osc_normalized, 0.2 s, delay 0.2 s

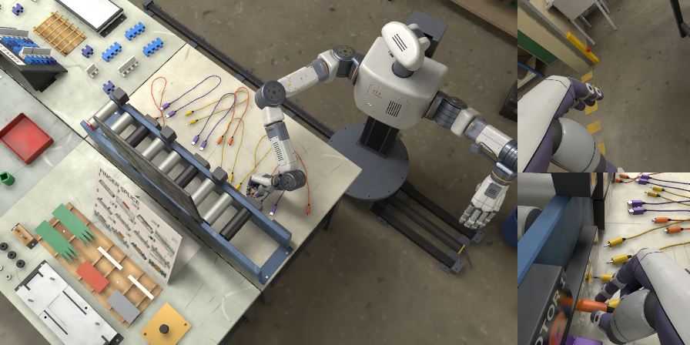R 665 -285 57, 56 -18 -81, -31 -95 0, 1, tips 13 35 123, 16 57 126, 7 45 63, -10 43 56, -22 42 51. L 447 399 418, 0 0 -100, -100 0 0, 96, tips 15 12 123, 21 -106 124, 4 -106 125, -13 -107 122, -28 -104 102. Base. Camera 1171 133 1880, -31 -22 -93, -52 85 -3

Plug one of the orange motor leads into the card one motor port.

[0.000, 0.000, 0.000, 0.000, 0.000, 0.000, 1.00, 0.011, 0.000, -0.002, 0.000, 0.000, 0.000, 0.000, 0.000, 0.000, 0.000, 0.000, 0.000, 0.000, 0.000, 0.000, 0.000, 0.000, 0.000, 0.000, 0.000, 0.000, -1.00, 0.000, 0.000, 0.000, 0.000, 0.000, 0.000, 0.000, 0.000, 0.000, 0.000, 0.000, 0.000, 0.000, 0.000, 0.000, 0.000, 0.000, 0.000]
